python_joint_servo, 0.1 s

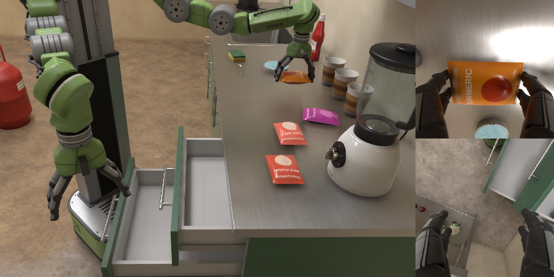R joints 21 46 33 26 132 132 39, 641 -412 1008, 0 0 -100, 31 95 0, 126, tips 18 -74 147, 18 74 147, -18 74 147, -18 -74 147. L joints 34 48 17 40 49 -133 58, 582 532 978, 0 1 -100, -74 -68 -1, 121, tips 18 70 147, 18 -67 147, -18 -67 147, -18 69 147. Torso joints 745. Camera 1154 -616 1515, -55 61 -57, 73 68 3
right.servo_j([0.370, 0.803, 0.579, 0.447, 2.300, 2.304, 0.675])
right.gripper.move(0.126)
right.move_thumb(0.018, -0.074, 0.147)
right.move_index(0.018, 0.074, 0.147)
right.move_middle(-0.018, 0.074, 0.147)
right.move_ring(-0.018, -0.074, 0.147)
left.servo_j([0.589, 0.846, 0.303, 0.700, 0.856, -2.327, 1.013])
left.gripper.move(0.121)
left.move_thumb(0.018, 0.070, 0.147)
left.move_index(0.018, -0.067, 0.147)
left.move_middle(-0.018, -0.067, 0.147)
left.move_ring(-0.018, 0.069, 0.147)
torso.move(0.745)

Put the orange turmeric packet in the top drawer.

right.servo_j([0.370, 0.804, 0.578, 0.447, 2.301, 2.302, 0.676])
left.servo_j([0.519, 0.676, 0.495, 0.765, 0.995, -2.513, 1.071])
left.gripper.move(0.106)
left.move_thumb(0.018, 0.064, 0.148)
left.move_index(0.018, -0.058, 0.149)
left.move_middle(-0.018, -0.059, 0.149)
left.move_ring(-0.018, 0.059, 0.149)
